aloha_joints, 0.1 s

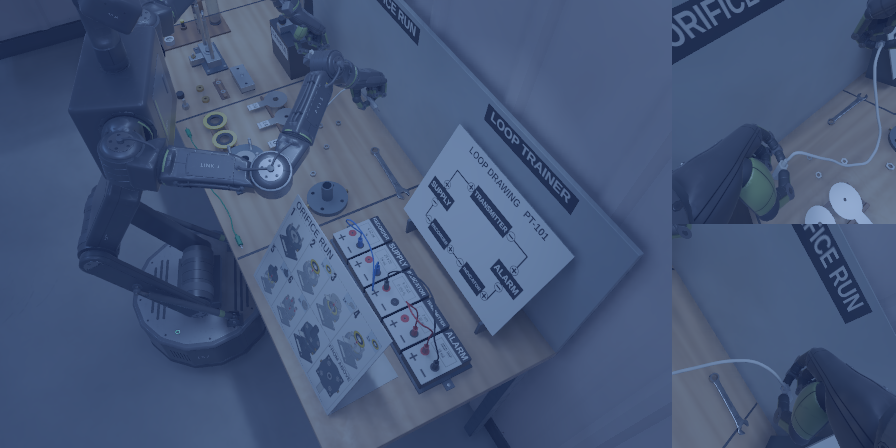R joints 83 14 -66 79 49 -74 18, 623 9 278, 24 -14 -96, 78 62 10, 2, tips 16 34 106, 18 58 108, 7 45 63, -10 43 55, -22 42 51. L joints 83 67 -71 113 76 -74 58, 483 260 249, -10 -26 -96, -99 -10 13, 2, tips 16 -35 105, 19 -58 106, 7 -45 62, -11 -43 55, -22 -42 51. Torso joints 460. Base. Camera 412 -1055 1294, 6 56 -82, 99 -11 -1
[1.441, 1.172, -1.244, 1.978, 1.324, -1.286, 1.008, 0.02, 0.016, -0.035, 0.105, 0.019, -0.058, 0.106, 0.007, -0.045, 0.062, -0.011, -0.043, 0.055, -0.022, -0.042, 0.051, 1.440, 0.238, -1.160, 1.378, 0.859, -1.293, 0.314, 0.02, 0.016, 0.034, 0.106, 0.018, 0.058, 0.108, 0.007, 0.045, 0.063, -0.010, 0.043, 0.055, -0.022, 0.042, 0.051, 0.460, 0.000, 0.000, 0.000]

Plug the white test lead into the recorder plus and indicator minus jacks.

[1.405, 1.169, -1.218, 1.965, 1.389, -1.191, 0.985, 0.00, 0.016, -0.040, 0.103, 0.020, -0.052, 0.103, 0.007, -0.045, 0.062, -0.010, -0.043, 0.055, -0.022, -0.042, 0.051, 1.393, 0.334, -1.074, 1.469, 0.972, -1.318, 0.350, 0.00, 0.017, 0.043, 0.101, 0.020, 0.049, 0.102, 0.007, 0.045, 0.063, -0.010, 0.043, 0.056, -0.022, 0.042, 0.050, 0.460, 0.000, 0.000, 0.000]
